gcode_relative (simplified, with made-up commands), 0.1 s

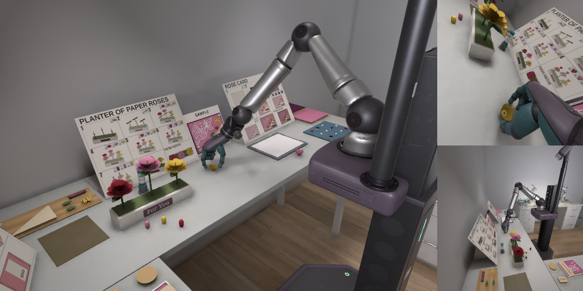R 542 194 26, 1 1 -100, 63 78 2, 26, tips 15 19 124, 15 75 126, 7 43 74, -10 40 66, -21 39 59. Base. Camera -281 906 645, 67 -60 -44, -68 -74 -2

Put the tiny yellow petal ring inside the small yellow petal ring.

G91 G1 X0.0 Y0.0 Z0.0 A0.0 B0.0 C0.0 S18.0
